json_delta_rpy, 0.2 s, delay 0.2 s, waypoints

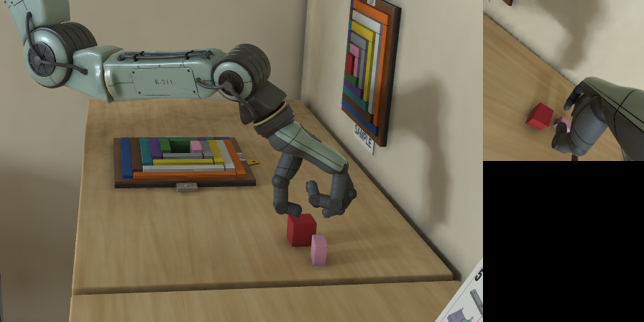R 697 167 50, 6 -8 -99, 77 64 -1, 17, tips 22 31 129, 23 82 131, 8 52 89, -13 48 79. Base. Camera 1295 -821 542, -57 75 -33, 79 61 5

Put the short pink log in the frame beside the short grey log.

{"arm": {"position": {"x": 28.4, "y": -13.0, "z": -6.8}, "rotation": {"roll": -0.7, "pitch": -1.1, "yaw": -0.7}, "thumb": {"thumb_x": 0.1, "thumb_y": -0.3, "thumb_z": 0.0}, "index": {"index_x": 0.1, "index_y": -0.3, "index_z": 0.0}, "middle": {"middle_x": 0.0, "middle_y": 0.4, "middle_z": -0.4}, "ring": {"ring_x": 0.0, "ring_y": -0.1, "ring_z": -0.5}}, "base": {"forward": 0.4, "left": -0.1, "turn_left": 0.0}}
